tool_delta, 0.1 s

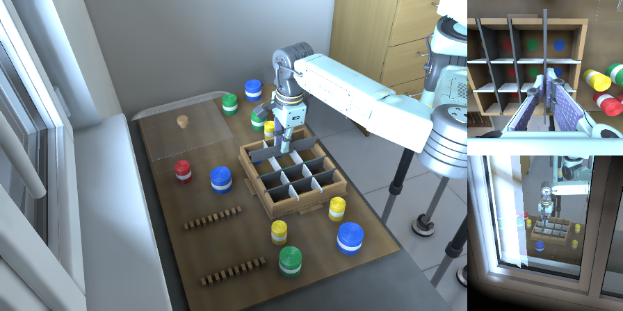R 80 697 732, -7 100 -2, -33 0 94, 3. Base. Camera 781, -5 70 71, 100 7 0

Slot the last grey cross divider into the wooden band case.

R499500505500500500497 B500500500
